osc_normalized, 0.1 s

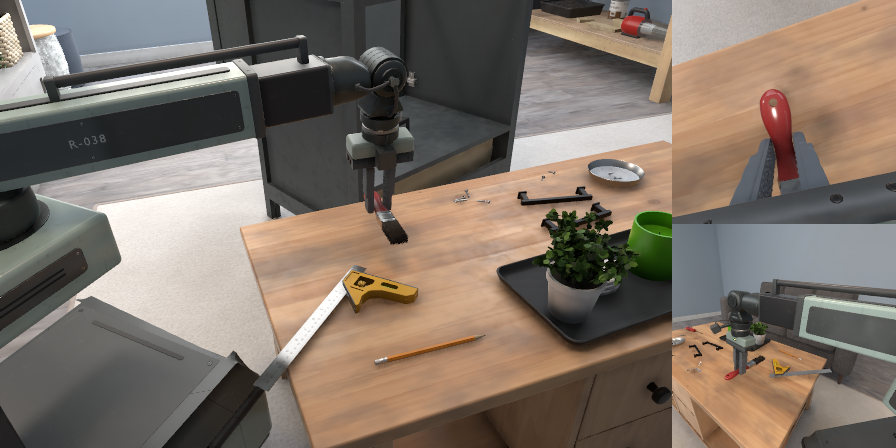R 524 -366 496, 7 6 -100, 66 -75 0, 23. Camera -276 -731 994, 74 42 -52, 47 -88 -5

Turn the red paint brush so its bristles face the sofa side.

[0.003, -0.007, 0.001, 0.000, 0.000, 0.032, 0.76]
